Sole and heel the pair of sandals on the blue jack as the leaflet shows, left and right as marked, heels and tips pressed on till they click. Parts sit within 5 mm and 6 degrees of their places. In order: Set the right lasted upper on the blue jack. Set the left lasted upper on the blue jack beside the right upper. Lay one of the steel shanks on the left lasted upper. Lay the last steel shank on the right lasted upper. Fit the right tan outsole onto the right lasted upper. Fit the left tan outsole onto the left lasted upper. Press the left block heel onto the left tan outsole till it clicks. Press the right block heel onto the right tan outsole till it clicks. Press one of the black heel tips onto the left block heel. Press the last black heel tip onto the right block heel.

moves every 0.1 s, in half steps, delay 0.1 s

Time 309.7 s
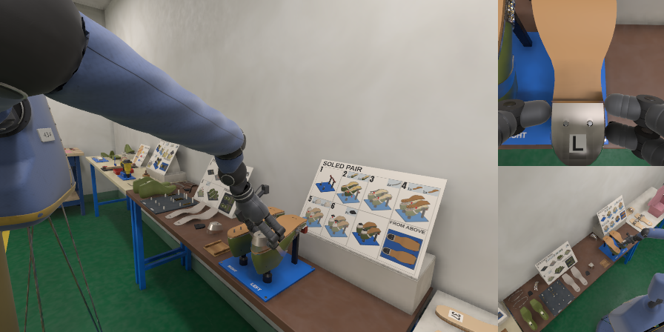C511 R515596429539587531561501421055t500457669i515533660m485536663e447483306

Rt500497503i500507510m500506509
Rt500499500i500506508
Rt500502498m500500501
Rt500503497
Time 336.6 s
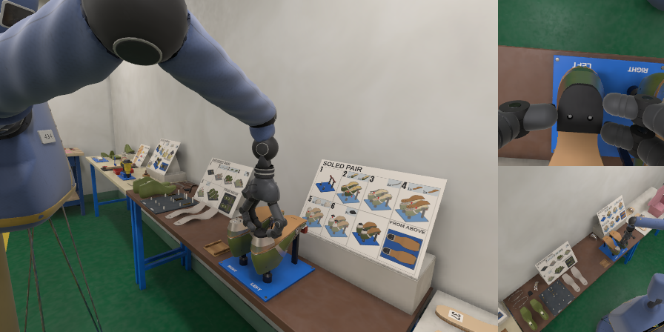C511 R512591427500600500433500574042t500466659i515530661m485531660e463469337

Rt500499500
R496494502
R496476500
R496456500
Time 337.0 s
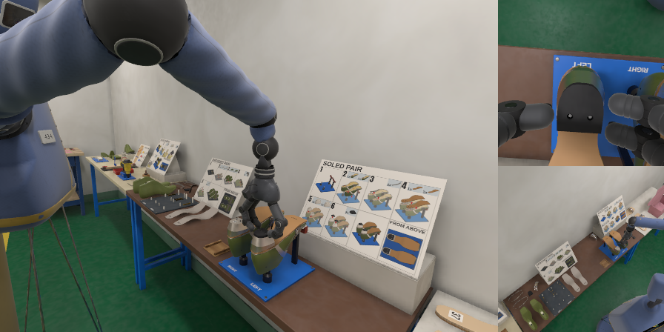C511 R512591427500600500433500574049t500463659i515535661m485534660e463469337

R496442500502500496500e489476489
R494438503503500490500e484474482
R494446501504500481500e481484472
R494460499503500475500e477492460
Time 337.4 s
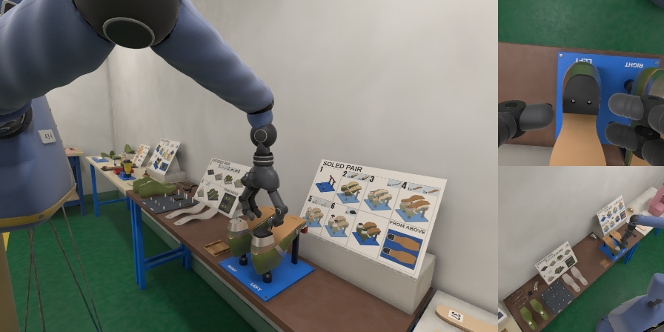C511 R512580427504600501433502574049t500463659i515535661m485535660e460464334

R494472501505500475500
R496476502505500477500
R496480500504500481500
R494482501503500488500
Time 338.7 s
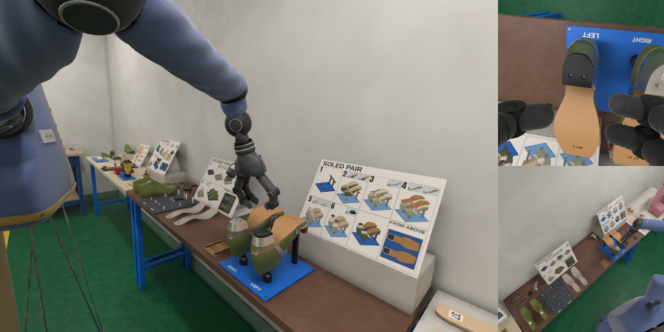C511 R509571433527596506434514574049t500463659i515535661m485535660e452462331

B492551512
B491557513
B490561514
B490564515
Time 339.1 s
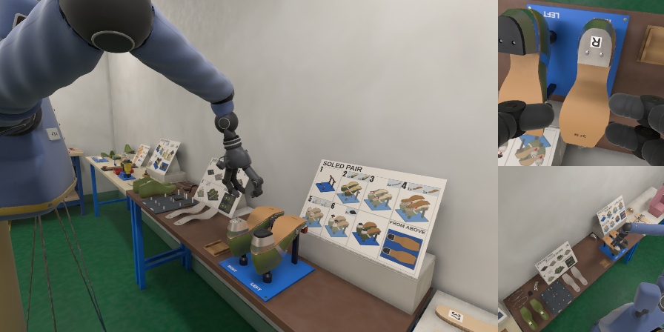C511 R497571460527596507432514572049t500463659i515535661m485535660e444462355

B490566516
B490565516
B490563515
B490559514
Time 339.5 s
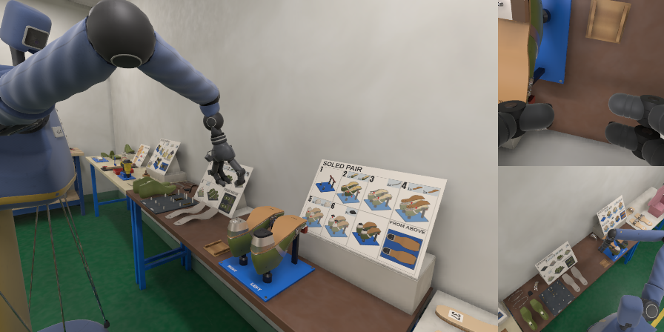C511 R481571495527596508428514568049t500463659i515535661m485535660e433462386

B491554512
B493546511
B494538509
B496529507
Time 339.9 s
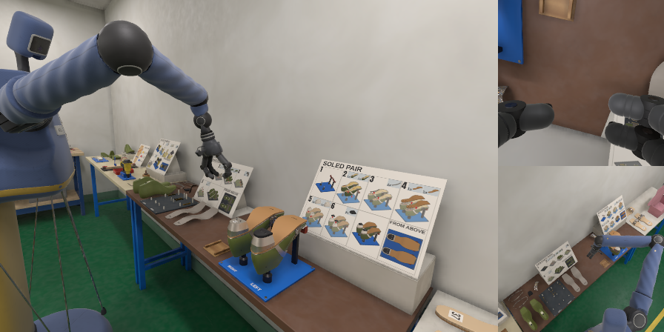C511 R466571522527596509426514566049t500463659i515535661m485535660e422462412

B497519504
B499509502
hold
hold
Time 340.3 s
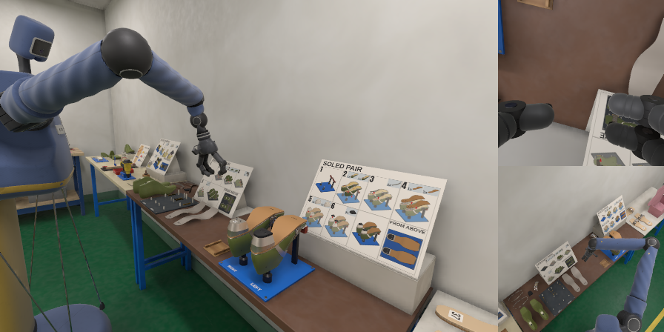C511 R461571532526596509425514565049t500463659i515535661m485535660e418463421

hold
hold
R488492517t500499502i500502503m500502503
R480494535t500499503
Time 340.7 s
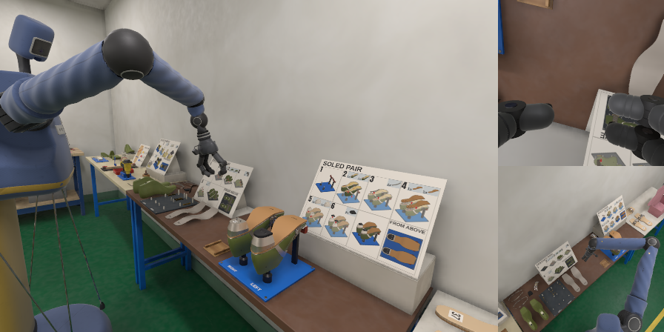C511 R461571532526596510425514565049t500463659i515535661m485535660e418462422

R470504556502496498500t500499502i500501502
R462516575504490496500e520504548
R454524590507484491500e520506554
R447526603511478487500e520514554
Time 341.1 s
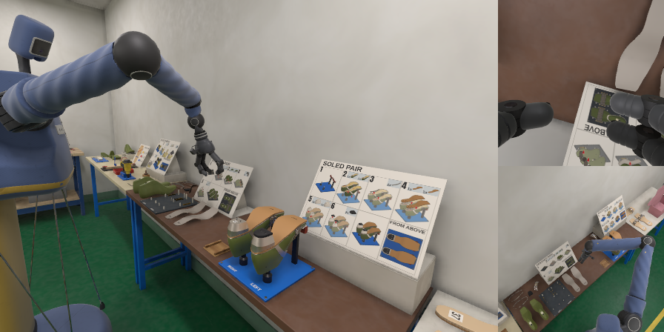C511 R456573544527595512423515562052t500462661i515537663m485537663e422461431

R442530607512474484500e522524552
R442532605514470482500e520526552
R444532605512468481500
R444530607510466479500
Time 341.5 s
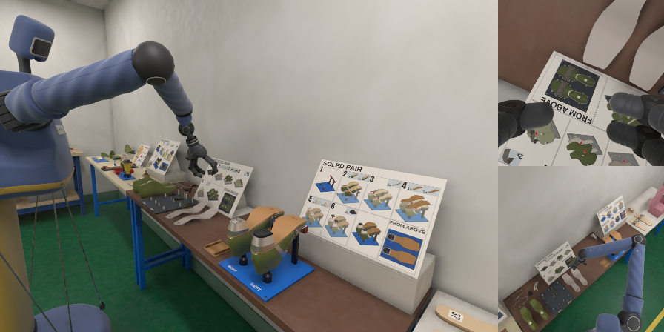C511 R444579567535591525415519548052t500462661i515536663m485537663e426464445

R444532609506464479500e519530578
R444532607502464482500e516526587
R444530609496464484500e512524601
R446532609492464487500e507522610
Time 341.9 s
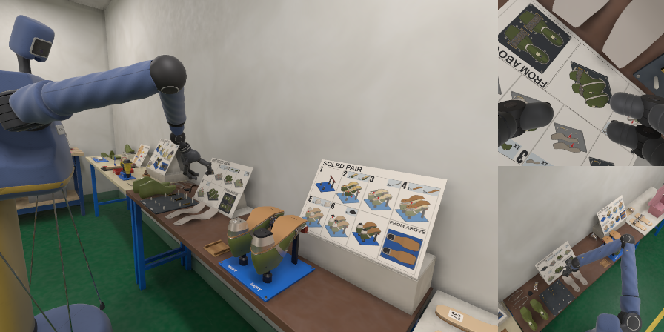C511 R433587591539584537409531526052t500462661i515536663m485537663e431468465

R446532609487464489500e500514619
R446530609483466494500e492510624
R446530609478466499500e483508631
R446530609474468503500e474508638
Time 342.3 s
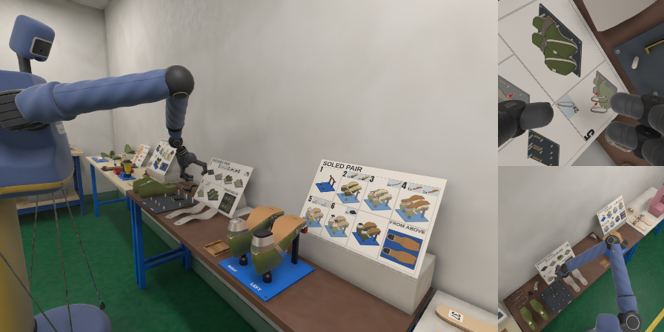C511 R421594615535585539408539497052t500462661i515536663m485537663e430470493

R446530611471468507500e466510639
R448528611471470509500e456514642
R450528606471474513500
R451526602472476515500e447544633
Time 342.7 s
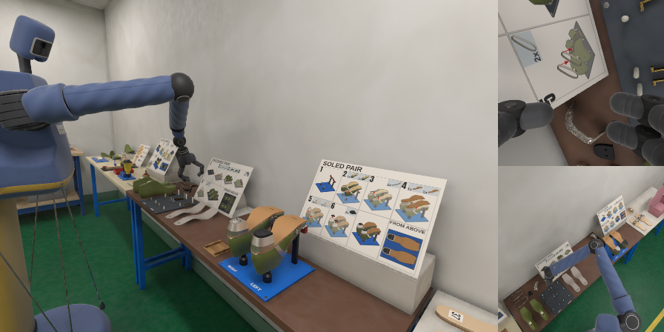C511 R410602639522594526411531467052t500462661i515536663m485537663e422471525

R453528596474480515500
R454528594478482517500
R456526594481486514500e425554619
R456526590485494510500e418556614
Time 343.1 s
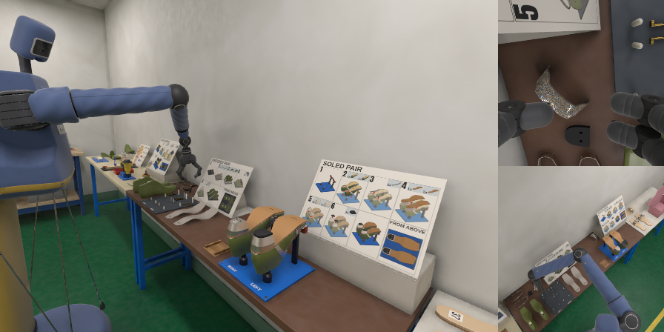C511 R400609661507599509415510448052t500462661i515536663m485537663e408480554

R459528579489498507500
R467522566
R475520545500500500500
R487520526
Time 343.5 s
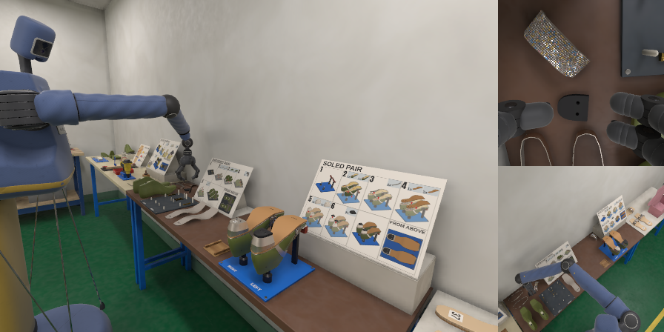C511 R391616678500600500417499445052t500462661i515536663m485537663e392490575

R493516511
R496506502
hold
hold
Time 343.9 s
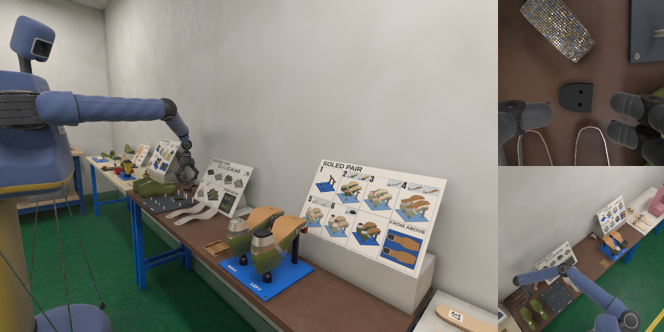C511 R389619682500600500417500445052t500462661i515536663m485537663e388493579

R499508508500500500500
R500522516
R500536514498498500500
R501544510
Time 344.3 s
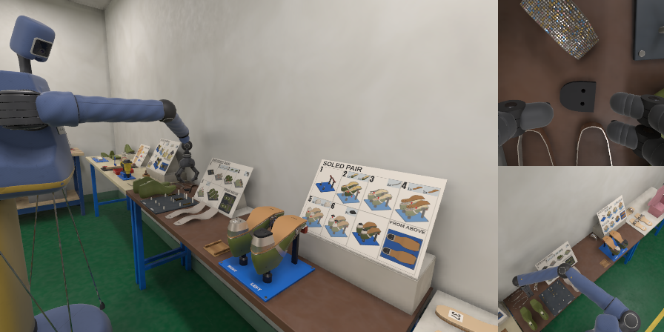C511 R389622684500600500417500445052t500462661i515536663m485537663e385496581

R498544504
R498538500
R498532498
R500526498
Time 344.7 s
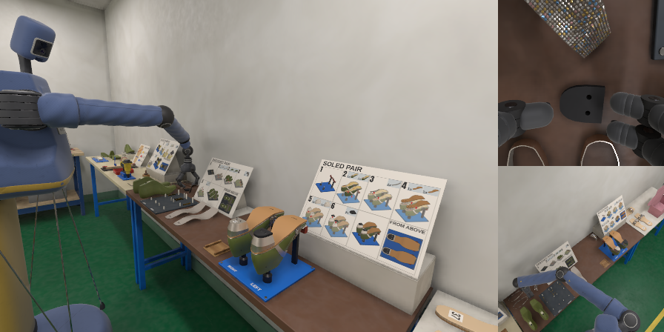C511 R390632685499600499417499444052t500462661i515536663m485537663e382503585

R498520498
R498514498
R498506498
hold
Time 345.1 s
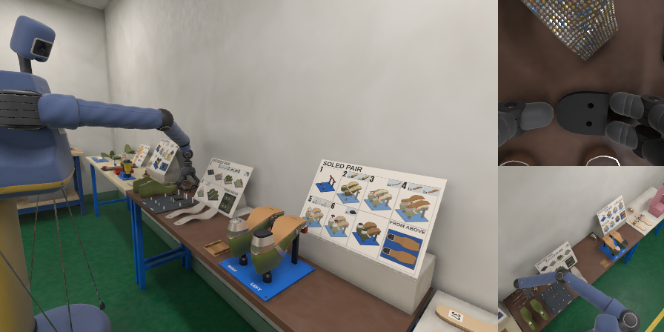C511 R390637685500600499417499444052t500462661i515536663m485537663e381507585

hold
Rt500506497i500495497m500495497
hold
hold
Rt500499500i500501500m500499500
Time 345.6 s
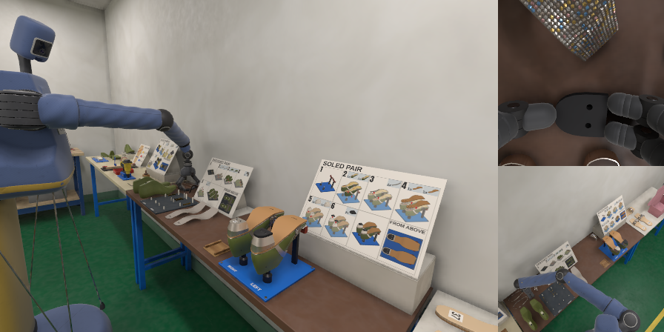C511 R390637685500600499417499444044t500466659i515533661m485533661e381507585

Rt500500501i500500501
Rt500502499i500498499m500498499
hold
Rt500504498i500496498m500497499
Rm500497499
hold
Ri500498500
R498488498t500504499
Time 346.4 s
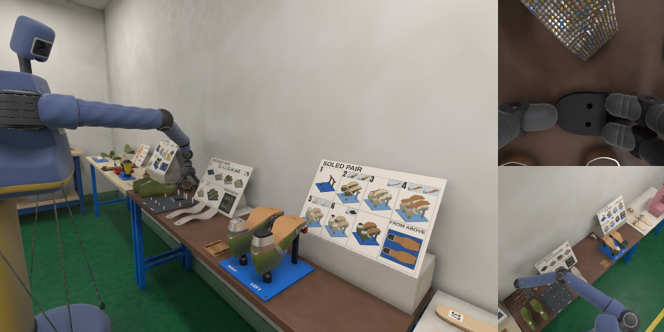C511 R390637685500600499417499444042t500467659i515531659m485532659e381507585

R498468498
R501448490
R501436472t500505498i500496499m500496499
R508434447502504498500
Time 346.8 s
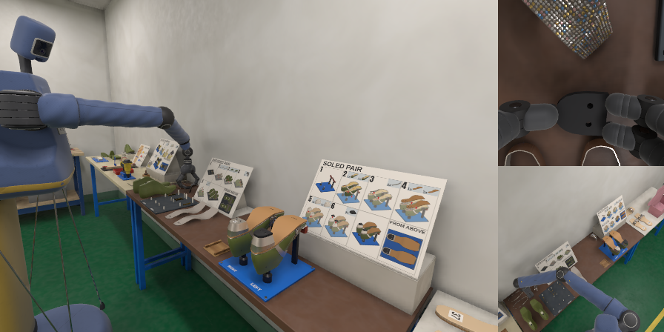C511 R390631685500600499417500444042t500467659i515532660m485532660e383503583

R519434421504514496500e576444425
R529440400505522493500t500506498i500495499m500495499e588444403
R534448389507528491500
R535456385509534491500t500507497i500494498m500494498
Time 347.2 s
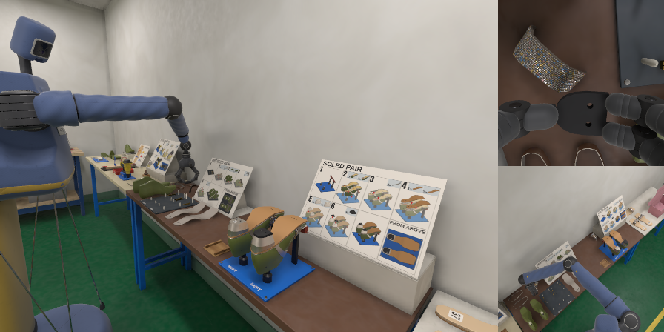C511 R394617669504600502412505452042t500467659i515532660m485532660e400489566

R539464385511536489500
R541468385513538488500t500509497i500493497m500493498
R541470387513542488500e556480389
R541472387515544488500e548482390
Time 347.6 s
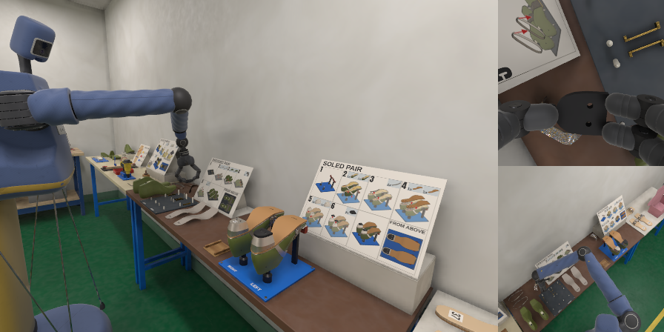C511 R403609644515598510404516478042t500467659i515532660m485532660e417483540

R542474389517546490500t500510496i500491497m500491497e545490384
R543476386519546492500e541500381
R546476388521548494500t500511495i500490496m500490497e536498373
R546480388524550495500e530504372
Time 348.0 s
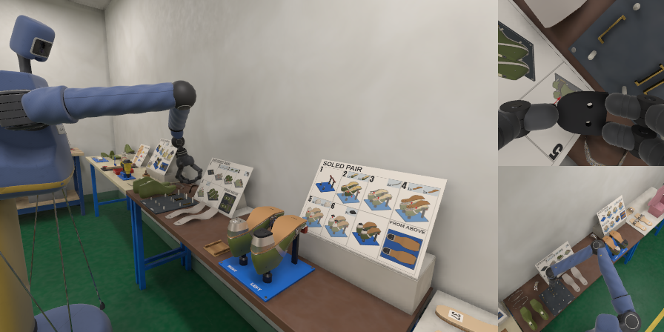C511 R413603619527595516404524515042t500467659i515532660m485532660e428480513

R546480388524550497500e523504369
R548480388522550499500t500513494i500489496m500489496e517510367
R548480390523550503500e510512360
R548482390525550505500e502512357
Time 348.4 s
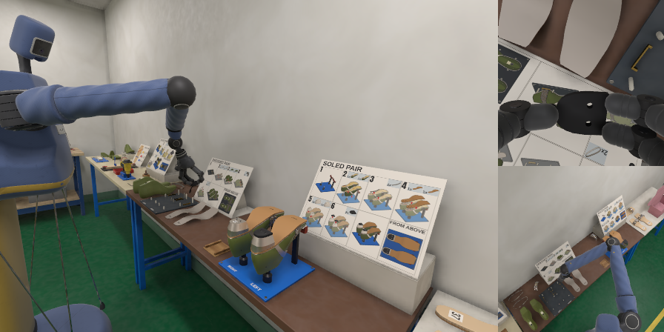C511 R424599594536591522418520554042t500467659i515532660m485532660e433480484

R548482390525550505500t500514494i500488496m500488496e494512356
R548482390523550509500e486516357
R550482390521548512500t500515493i500487495m500487495e477516354
R552482389520548514500
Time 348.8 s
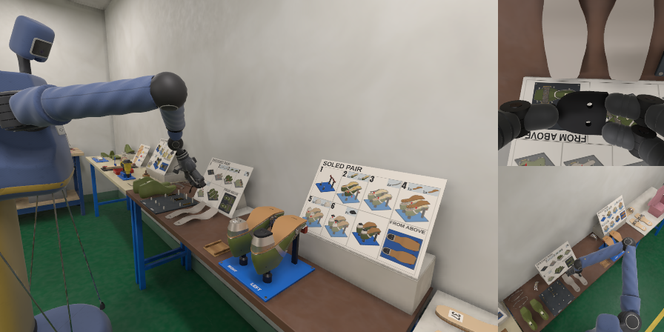C511 R435595569540588524445502583042t500467659i515531661m485532661e431482452

R550484392520550516500t500516492i500486494
R552484391518550518500e457516372
R552484391514548519500e455510384
R552482391512548521500e454512399
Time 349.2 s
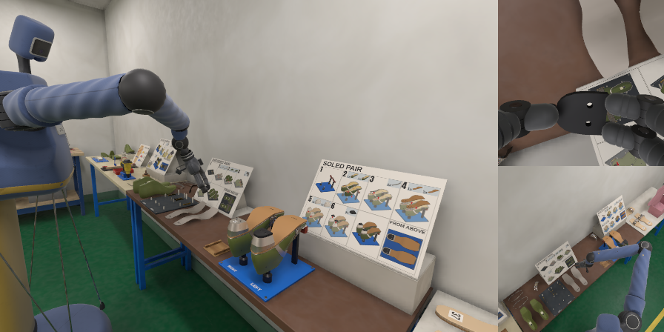C511 R447592545538590522481484597042t500467659i515531661m485532660e424485422

R552484391510546521500e453510409
R554482391508546521500e454508419
R554482391504546522500e463508438
R554482393503544522500e468508449
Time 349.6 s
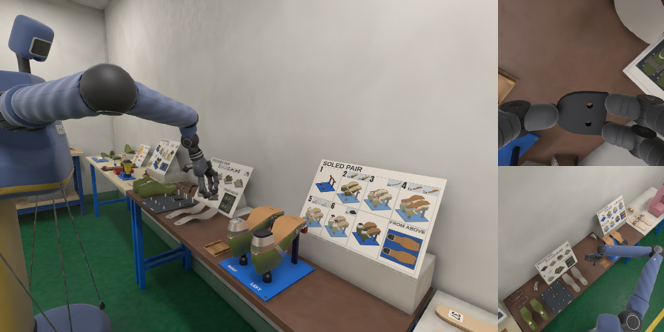C511 R459589520531594518519475595042t500467659i515531661m485532660e413487402

R554486393501542522500e473504461
R554486391496540521500e481498474
R554484393494536521500
R554484393494534519500
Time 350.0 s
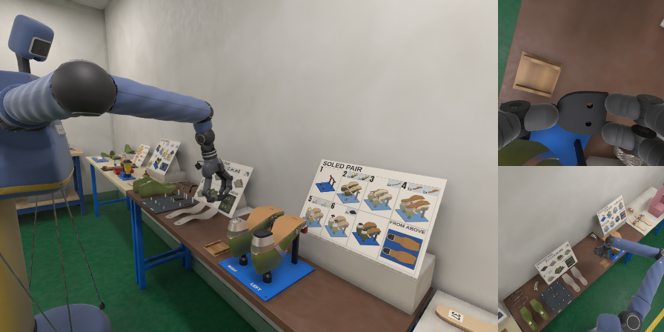C511 R473586492517598510556482581042t500467659i515531661m485532660e406487391

R554486393494532517500
R554488393492526515500e502494504
R554488395489518513500e507488511
R553486401491508509500e508480513
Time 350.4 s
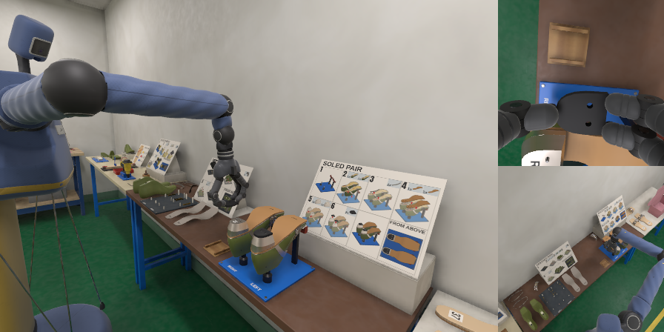C511 R484584471507600505572492568042t500467659i515531661m485532660e405487389

R548488410493502507500e503474510
R539488421e503472510
R533490434e503472510
R523496451e503484508
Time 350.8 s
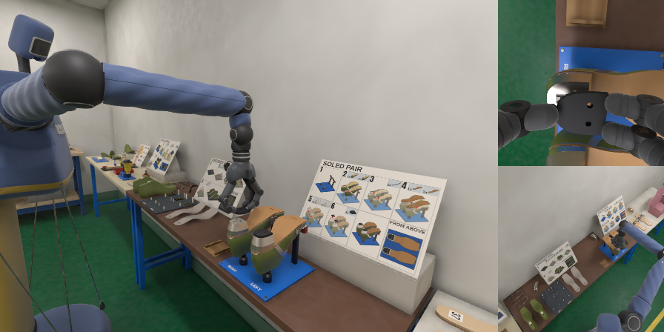C511 R496583448500600501576500565042t500467659i515531661m485531660e405480390

R513504470
R505508487
hold
hold
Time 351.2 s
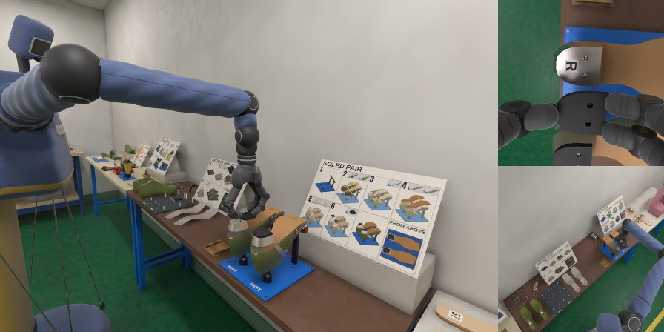C511 R499584443500600500575500566042t500467659i515531661m485532660e405480390

hold
R498496500
R496496502
R485496510
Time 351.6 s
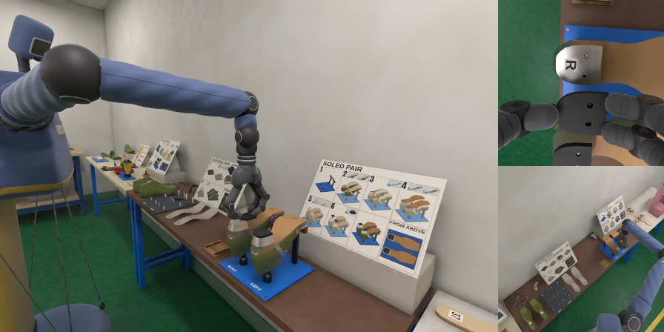C511 R499584443501600500575500566042t500467659i515531661m485532660e405480390

R474498519
R468500524502500502500
R469500526
R472504523502498502500
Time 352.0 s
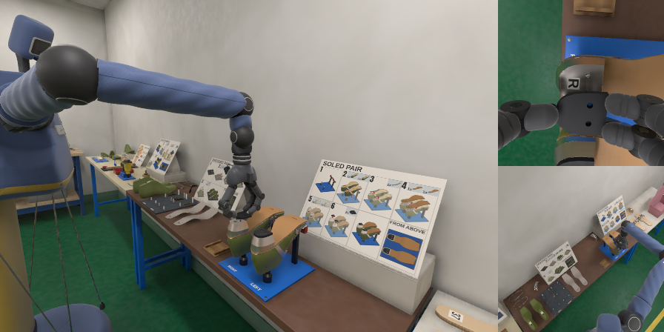C511 R494585446500600500575500566042t500467659i515531661m485531660e403481389

R480508518
R487510510
R493512505
R494512503
